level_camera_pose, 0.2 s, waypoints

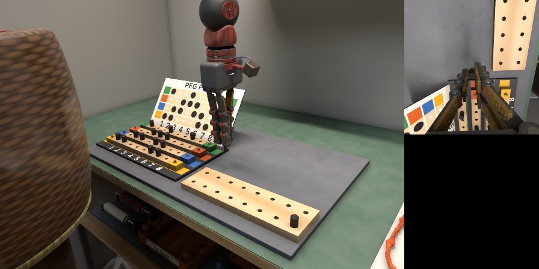R 36 293 678, 1 100 -1, -67 -1 -75, 11. Camera 386, -2 39 92, 100 6 0
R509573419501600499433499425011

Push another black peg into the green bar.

R496574441500600499433499426000
